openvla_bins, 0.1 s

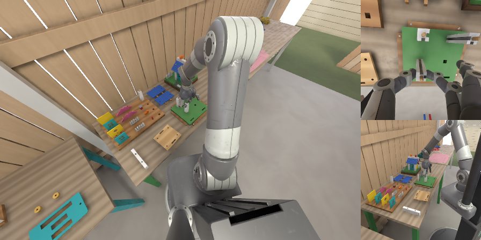R 48 -120 888, 5 49 87, 69 -64 33, 16, tips 0 -21 175, 30 95 176, 0 18 176, -30 96 176. Base. Camera 813, 0 -54 -84

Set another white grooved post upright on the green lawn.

128 129 130 128 128 128 3 128 128 128 128 128 128 128 129 129 128 128 128 128 128 128
